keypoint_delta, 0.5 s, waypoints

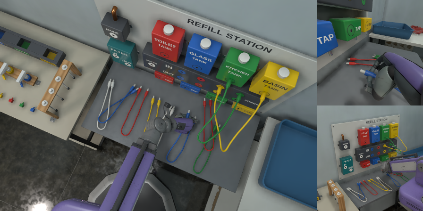R 131 1223 267, 20 83 51, 94 -2 -34, 0, tips 17 35 105, 19 58 104, 7 32 70, -8 29 63, -18 30 56. Base. Camera 2017, -1 97 25, 100 1 0

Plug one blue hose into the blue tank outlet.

R504350534481523461489524457t504526480i506476479m500500500r500500498l501500500 B500500500
